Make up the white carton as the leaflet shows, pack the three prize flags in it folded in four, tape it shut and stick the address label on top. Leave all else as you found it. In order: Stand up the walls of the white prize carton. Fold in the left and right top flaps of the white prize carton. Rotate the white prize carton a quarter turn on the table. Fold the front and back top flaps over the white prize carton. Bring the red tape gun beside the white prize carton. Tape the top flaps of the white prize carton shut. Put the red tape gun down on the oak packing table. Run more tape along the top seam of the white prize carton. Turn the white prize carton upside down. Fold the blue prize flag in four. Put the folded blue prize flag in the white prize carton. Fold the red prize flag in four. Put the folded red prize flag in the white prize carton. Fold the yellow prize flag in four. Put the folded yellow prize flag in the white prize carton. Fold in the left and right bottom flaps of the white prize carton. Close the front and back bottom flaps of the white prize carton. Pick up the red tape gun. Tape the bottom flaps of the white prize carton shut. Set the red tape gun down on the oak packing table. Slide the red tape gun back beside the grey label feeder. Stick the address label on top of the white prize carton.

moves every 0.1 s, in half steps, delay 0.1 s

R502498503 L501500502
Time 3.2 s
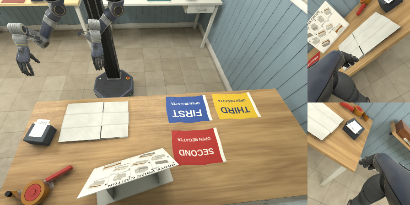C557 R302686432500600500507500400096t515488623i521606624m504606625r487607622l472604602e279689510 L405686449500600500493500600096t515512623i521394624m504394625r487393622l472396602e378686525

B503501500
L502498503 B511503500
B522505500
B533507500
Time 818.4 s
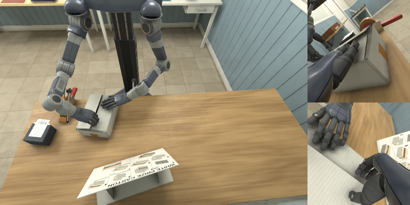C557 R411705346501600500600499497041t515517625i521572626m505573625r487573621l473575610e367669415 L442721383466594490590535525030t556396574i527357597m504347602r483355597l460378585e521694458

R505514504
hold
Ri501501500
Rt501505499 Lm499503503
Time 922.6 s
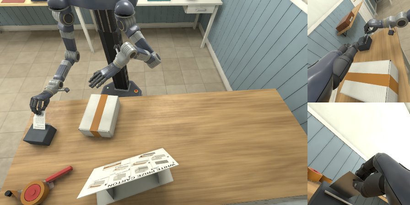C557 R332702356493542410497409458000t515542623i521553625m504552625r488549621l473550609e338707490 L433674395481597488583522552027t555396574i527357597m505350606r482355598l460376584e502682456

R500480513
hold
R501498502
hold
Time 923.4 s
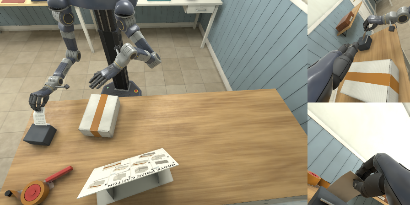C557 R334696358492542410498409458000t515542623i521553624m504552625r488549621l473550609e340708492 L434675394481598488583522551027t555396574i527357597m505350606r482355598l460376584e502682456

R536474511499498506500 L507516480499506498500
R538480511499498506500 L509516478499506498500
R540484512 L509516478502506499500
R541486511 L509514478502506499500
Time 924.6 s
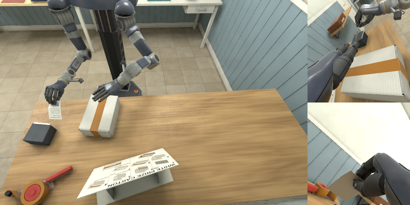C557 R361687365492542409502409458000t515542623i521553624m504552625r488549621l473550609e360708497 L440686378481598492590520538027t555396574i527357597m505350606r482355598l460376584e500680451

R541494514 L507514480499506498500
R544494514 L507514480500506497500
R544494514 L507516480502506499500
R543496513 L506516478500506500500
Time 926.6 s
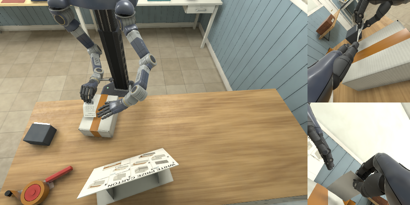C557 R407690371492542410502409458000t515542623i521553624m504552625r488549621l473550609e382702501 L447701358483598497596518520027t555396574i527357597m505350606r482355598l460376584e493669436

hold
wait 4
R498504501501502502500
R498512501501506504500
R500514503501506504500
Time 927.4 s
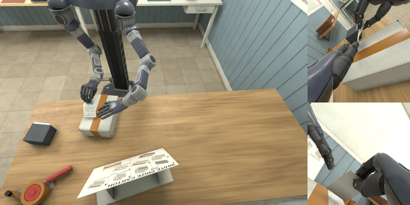C557 R407691370491542410503410457000t515542623i521553624m505552625r488549621l473550609e382702501 L447701358483598497596518520027t555396574i527357597m505350606r482355598l460376584e493669436

R500512503500506503500
R499512506500504503500
R498512507
R499512508
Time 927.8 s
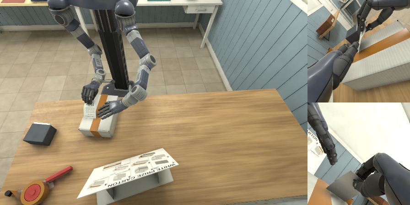C557 R407694371486542410504410457000t515542623i521553624m505552625r488549621l473550609e383702500 L447701358483598497596518520027t555396574i527357597m505350606r482355598l460376584e493669436

R500510510
R500510510
R499512508
R499512508
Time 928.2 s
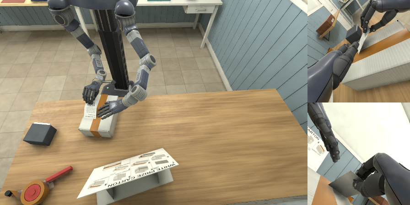C557 R407697372486542410504410457000t515542623i521553624m505552625r488549621l473550609e381703501 L447701358483598497596518520027t555396574i527357597m505350606r482355598l460376584e493669436

R497510510 L497498502
R499510508
R499512508
R499512508
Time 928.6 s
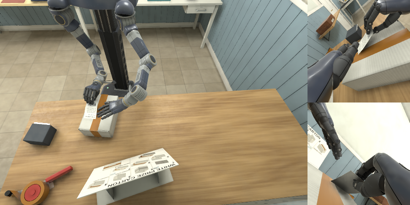C557 R408699374486542410504410457000t515542623i521553624m505552625r488549621l473550609e379704502 L447701358483598497596518520027t555396574i527357597m505350606r482355598l460376584e493669436

R498510507
R496506505t500509497i500493498m500495497
hold
hold
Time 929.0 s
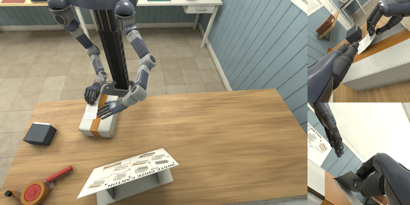C557 R407702375486542410504410457000t515542623i521553625m505552625r488549621l473550609e378704502 L447701358483598497596518520027t555396574i527357597m505350606r482355598l460376584e493669436

hold
L485504507
R500498503 L472508509
L467510510
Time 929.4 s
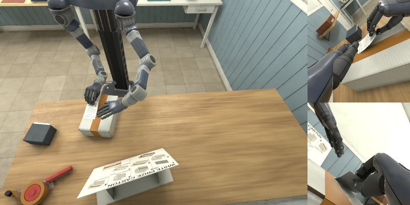C557 R407702375486542410504410457000t515542624i521553625m504552625r488549621l473550609e378704502 L446701359483598497596518521027t555396574i527357597m505350606r482355598l460376584e492670436

L467512510
L467512510
L467512510
L467512510
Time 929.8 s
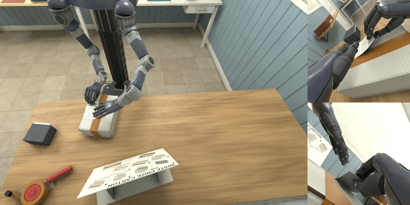C557 R408702375486542410504410457000t515542624i521553625m504552625r488549621l473550609e378704502 L438705360483598497596518520027t555396574i527357597m505350606r482355598l460376584e490674437

L469514509
L472518509
L476522508
L479524509
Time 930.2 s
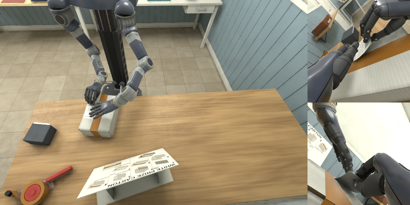C557 R408702375486542410504410457000t515542624i521553625m504552625r488549621l473550609e378704502 L432708362483598497596518520027t555396574i527357597m505350606r482355598l460376584e488676438

L482526506e496506501
L490520503
L497514502
L497512502
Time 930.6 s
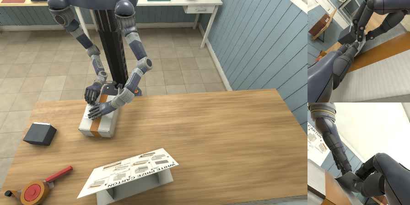C557 R408702375486542410504410457000t515542624i521553625m504552625r488549621l473550609e378704502 L429713363483598497596517521027t555396574i527357597m505350606r482355598l460376584e487678438

L497512502
L497512502
L497512502
L497512502m500497496
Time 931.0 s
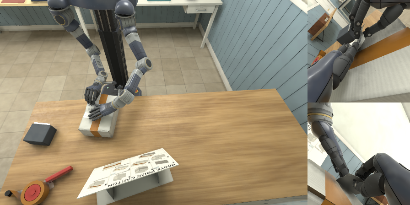C557 R408702375486542410504410457000t515541624i521553625m504552625r488549621l473550609e378704502 L428716363483598497596518520028t555396574i527357597m505350606r482355598l460376584e486679439

L497512502m500498496
Lm499498497
L497506502m499499497
Lm499499497
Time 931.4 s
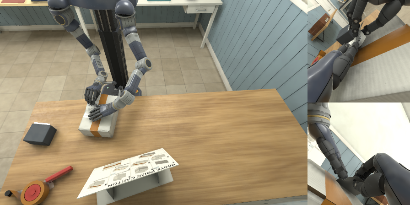C557 R408702375486542410504410457000t515541624i521553625m504552625r488549621l473550609e378704502 L428718363481598496596519520029t556396574i527357597m505347603r482355598l460376584e485680439

Lt500500501m499499497
Rt500507498i499494498m500497499 Lm499500497
Rt500502499i500498499m500499499 L500502503
R497496502t500499500i500501500m500501500r500501500l500501500 Lt501500500
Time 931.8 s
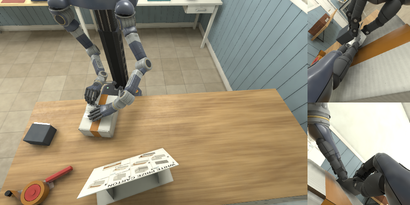C557 R408702375486542410504410457000t515541624i521553625m504552625r488549621l473550609e378704502 L428719363481598496596519520030t556396575i527357597m504345600r482355598l460376584e485680439

Rt500498500i500502500m500502500r500503500l500503500 Lt500500499m500501499
Rt500497500i500503500m500503500l500503500 Lt501500500m500501500
Lt499500500i500500501m500501501
Rr500501500l500501500 Li500501502m500501502
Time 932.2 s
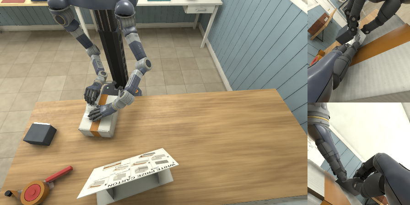C557 R408702375486542410504410457000t516539624i521555625m504554625r488551621l473553609e378704502 L428719363482598496596518520031t557397574i527357596m504346598r482355597l460376584e485680439

Lm500501503
Rt499496500i500503500m500505500r500506500l500505500 Lt498499500i500500501m500502503
R498498501t499495500i500504500r500508500l500508500 Lm500502503
Rt499494500r500507501l499508500 Lm500502503
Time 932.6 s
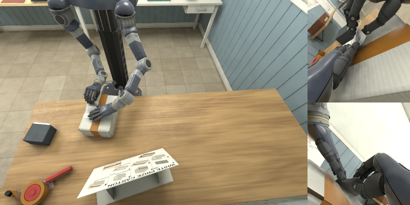C557 R407702375486542410504410457005t516537624i521557625m504556625r488554621l473555609e378704502 L428719363482598496596518520031t556397574i527356597m504346599r482355597l460376584e485680439

Rt499495500l500505500 Lm501502504
Li500501501
Rt499497501r500501500l500501500 Li500500499m501503504
R498498504 Li500500499
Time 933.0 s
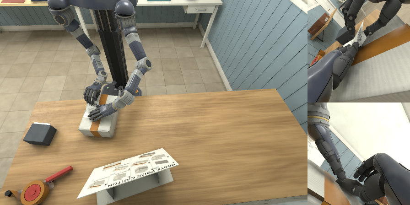C557 R408701375486542410504410457014t515531624i521560625m504560625r488560622l473563609e378704502 L428718363482598496596519520030t555396574i527357598m504346600r482355598l460376584e485680439

R498498511t498499501 Li500499498m500503504
R497496520
R499494526t498502500 Li500499497
R501494527 Li499499497
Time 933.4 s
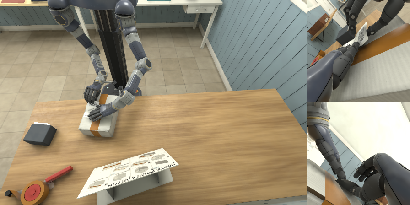C557 R407701376486542410504410457017t515529625i521560625m504560625r488561622l472563609e377705504 L428718363481598496596519520030t557397574i527358599m506346601r482355598l460376584e485680439

R501494527t499503499 Li499498496
R502494529t498503499 Li499498496m498503504
R502496529t498503499e476508508 Li500497495m498503504
R499496528t498503499e471508505 Lt492498502i500497494
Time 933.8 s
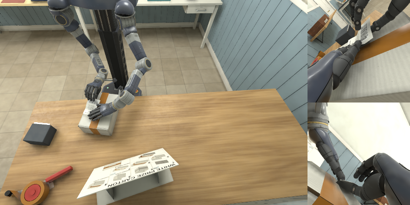C557 R408701382486542410504410457014t516532625i521560625m504560625r488561622l472563609e372706507 L428718363481598496596519519031t561398573i526357598m505346602r482355598l460376584e485680439

R501496527t498502499e474506505 Lt492498502i501496493m498506506
R499492526t498500499i500502500m500502500r500501500l500501500e472506503 Lt491497501i501496493m498507507
R487482533t498498499e452510499 Lt491497501i501498497m498506505
R473468541t498494500i500504500m500505500r500504500l500504500e428512495 Lt488496501m499502502
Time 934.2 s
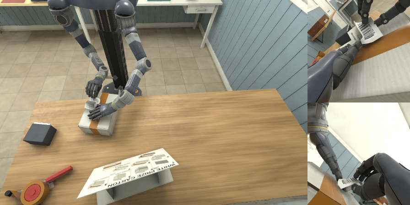C557 R408700387486542410504410457012t515534624i521561625m504561625r488561622l472563609e367707508 L428718363481598496596519519033t563399574i527355596m504347603r482355598l460376584e485680440

R462464542t496493500i500504500r500504500l500504500e417510490 Lt486495502i500499499m500502502
R457468536t497495500e419504489 Lt485495502
R473482518t501499500 Lt490497501m499503503
Lt493498500
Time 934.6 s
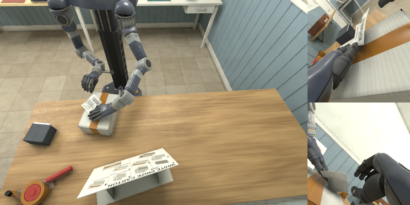C557 R401694394486542410504410457023t513528624i521565625m504565625r487566622l473568609e350709506 L428718363482598496596519520030t552395575i527355595m505346601r482355598l460376584e485680439

Lt494498500m499503504
Lt500500499m498504504
Lt502500499
R497500502 Lt503501499
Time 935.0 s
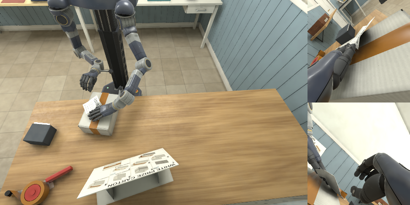C557 R400693395486542410504410457023t515528624i521566625m504566625r487566622l473568609e349709506 L428719363482598496596519520028t547394575i527354595m505346601r482355598l460376584e485680439

Lt501500500m498505505
Lt502501500
Lt504501500m497505506
Lt503501500
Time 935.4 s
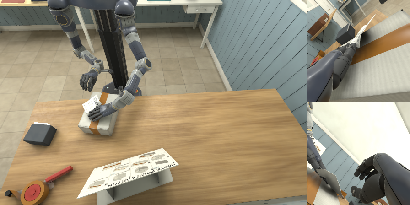C557 R400693395486542410504410457023t515528624i521566625m504566625r487566622l473568609e349709506 L428718363482598496596519520029t550394575i527354595m505347601r482355598l460376584e485680439

Lt504501500
Lm497504505
Lt502501499
Lt502501499
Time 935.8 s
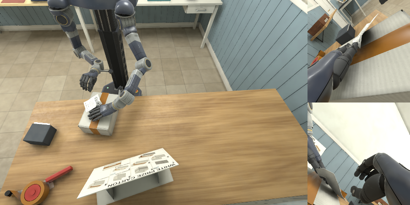C557 R400693395486542410504410457023t515528624i521566625m504566625r487566622l473568609e349709506 L428718363482598496596519520030t555396575i527354595m505346602r482355598l460376584e485680439

hold
Lt502501500m497504504
Lt504501500
hold
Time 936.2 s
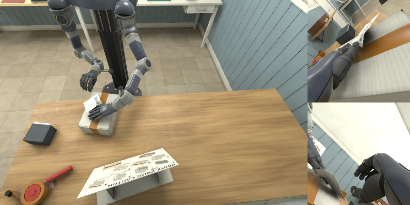C557 R400693395486542410504410457023t515528624i521566625m504566625r487566622l473568609e349709506 L428718363481598496596519520031t556397574i527354595m505346602r482355598l460376584e485680439

Lt501500500m497504505
Lt496499500
Lm497505505
Lt496499501m497503503
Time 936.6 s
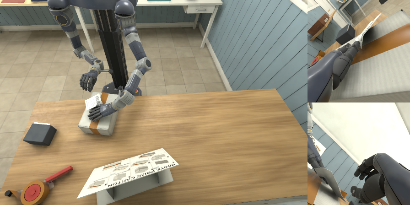C557 R400693395486542410504410457023t515528624i521566625m504566625r487566622l473568609e349709506 L428718363482598496596519520032t558397574i527354595m504346602r482355598l460376584e485680439

Lm497503503
Lt498499500m497505505
Lt499500500
hold
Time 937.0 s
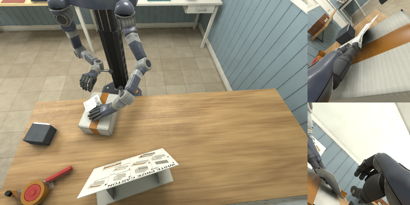C557 R400693395486542410504410457023t515528624i521566625m504566625r487566622l473568609e349709506 L428718363482598496596519520031t554396575i527354595m504346601r482355598l460376584e485680439

Lt501500500
hold
Re496500495
hold
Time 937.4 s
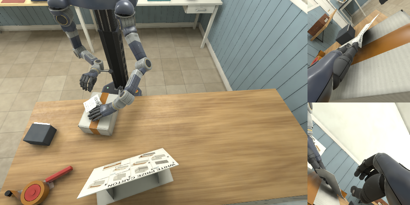C557 R400693395486542410504410457023t515528624i521566625m504566625r487566622l473568609e349709506 L428718363481598496596519520030t555396575i527354595m504347602r482355598l460376584e485680439

Lt501500500
Lm498505505
Lt499500500
hold
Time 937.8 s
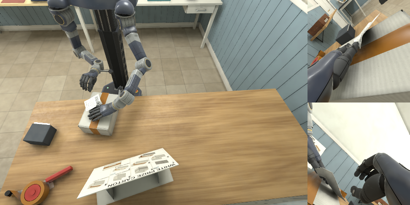C557 R400693395486542410504410457023t515528624i521566625m504566625r487566622l473568609e349709505 L428718363482598496596519520031t556396574i527354595m504347602r482355598l460376584e485680439

Lt501500500
hold
Re497500492
Lm498505506
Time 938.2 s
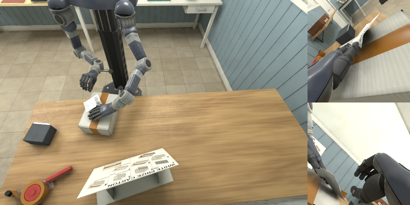C557 R400693395486542410504410457023t515528624i521566625m504566625r487566622l473568609e349709505 L428718363482598496596519520031t556396574i527354595m504347602r482355598l460376584e485680439

hold
hold
Re495500494 Lt499499500
Lm498505505
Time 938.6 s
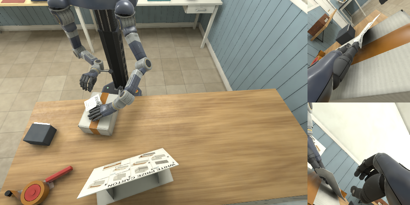C557 R400693395486542410504410457023t515528624i521566625m504566625r487566622l473568609e348709505 L428718363481598496596519520031t556396574i527354595m504347602r482355598l460376584e485680439

Re494500492 Lt500500499
hold
Re493500490
Lt498499501
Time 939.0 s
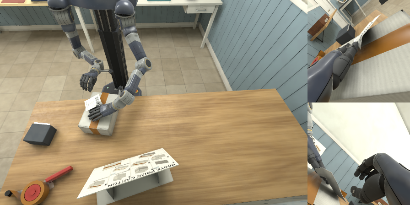C557 R400693395486542410504410457023t515528624i521566625m504566625r487566622l473568609e348709504 L428718363481598496596519520030t556396574i527354595m504347602r482355598l460376584e485680439

Rt500499500i500501500m500501500r500501500l500502500e489500488 Lt499500501
R482490493
R457478477r500501500l500501500
R441470469 L500496500
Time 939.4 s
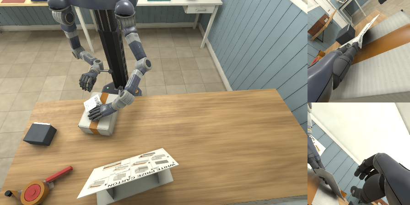C557 R398692394486542410504410457024t515528624i521566625m504566625r487567622l473569609e347709504 L428718363481598496596519520030t555396574i527354595m504347602r482355598l460376584e485680439

R436470466 L500488500
R436472466 L498482501
R435474467 L500478503
R435476467 L500476503m501498498
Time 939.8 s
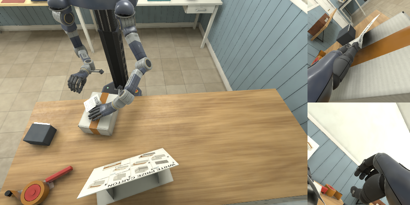C557 R385686386486542411504410457024t515527624i521567625m504567625r487567622l473569609e350709508 L428716363482598497596518520029t555396574i527354595m503351606r482355598l460376584e486679439

R433480465 L500476503m502496496
R432488467 L499484506499496498500m502496496
R430494468 L502494509497486500500
R435500471503498500500 L503502513497480502500t499499500
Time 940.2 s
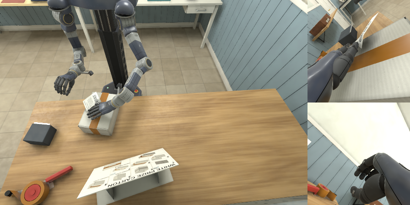C557 R370682378486542410504410457024t515527624i521567625m504567625r487567622l473569609e347709504 L428712363483598496596517522030t555396574i527354595m504348603r482355598l460376584e487678439

R447506477507492502500e476498485 L504502515495480504500
R463506488511486504500e467496487 L504500515497482502500t500500499
R479504496511484504500 L503500510498486501500t501500500
R492502499511484504500 L502502509498488501500
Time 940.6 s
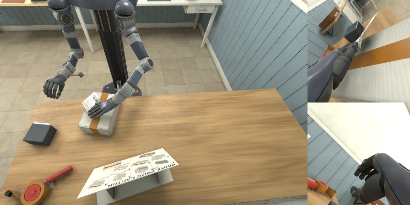C557 R359683372491547412508412453024t515527624i521567625m504567625r487567622l473569609e343709501 L429712365482598491591520535030t554395574i527354595m505347602r482355598l460376584e489684446

R497506502515482506500 L501502512496486501500
R502514509520478507500e364452473 L501502514496482501500e507518530
R504518512520476507500e353430466 L501502514497480502500
R507516512520476507500e356406456 L503502513497482502500
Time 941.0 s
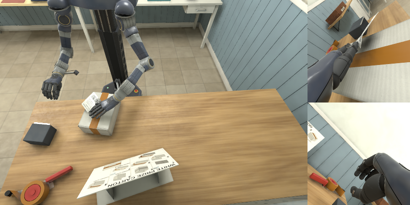C557 R358685373501556417520419445025t515527624i521567625m504567625r487567622l473569609e321703497 L430713367483598487586522545030t556396574i527354595m505347602r482355598l460376584e490688452

R508516511520476507500e362376444 L503502513496482501500
R508514511520474507500e377350435 L503502513496480501500
R507514510522474509500e406344433 L502504516497480502500
R510514510522474509500e440350435 L501502514497482502500
